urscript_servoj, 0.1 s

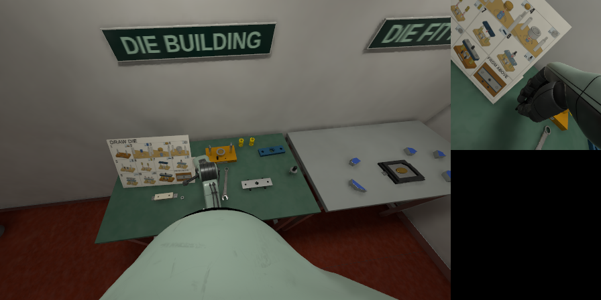R joints -5 -3 126 6 -83 -7, 529 83 109, 5 2 -100, 97 24 6, 3, tips 19 45 149, 31 65 150, 9 69 150, -14 52 67. Torso joints 723. Base. Head -6 52. Camera 105 -8 846, 61 -6 -79, -10 -99 0
servoj([-0.0943, -0.0516, 2.1944, 0.1005, -1.4481, -0.1280])
rq_move(249)
set_thumb([0.019, 0.045, 0.149])
set_index([0.031, 0.065, 0.150])
set_middle([0.009, 0.069, 0.150])
set_ring([-0.014, 0.052, 0.067])
set_torso([0.723])
set_base([0.000, 0.000, 0.0000])
set_head([-0.1014, 0.9087])

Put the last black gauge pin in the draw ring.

servoj([0.0612, 0.0295, 2.0975, 0.2516, -1.4699, -0.3360])
rq_move(255)
set_thumb([0.020, 0.055, 0.146])
set_index([0.030, 0.061, 0.148])
set_middle([0.008, 0.063, 0.147])
set_base([0.000, 0.000, -0.0001])
